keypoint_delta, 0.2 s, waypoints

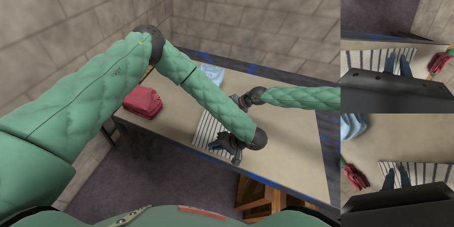R 300 668 540, -52 82 24, 75 57 -34, 16. L 200 668 318, -53 82 23, -74 -58 34, 16. Base. Head 0 52. Camera 1521, 0 79 62, 100 1 0

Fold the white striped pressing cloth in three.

R502492499 L502493499500499500500499501 B500500500
